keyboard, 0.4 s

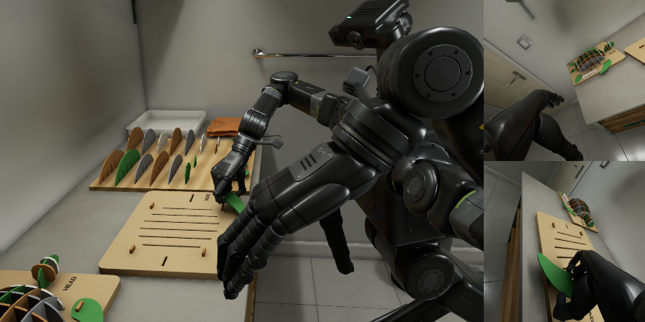R -36 515 970, -4 100 -4, -68 -6 -73, 27, tips 15 18 107, 16 76 107, 6 44 64, -10 42 58, -22 41 52. L 45 253 333, 0 100 0, 100 0 10, 96, tips 15 12 123, 21 -106 124, 4 -106 125, -13 -107 122, -28 -104 102. Base. Camera 1362, 0 38 93, 100 1 0

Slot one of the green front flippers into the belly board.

R> a1 f6 s3 k1 l2 x15
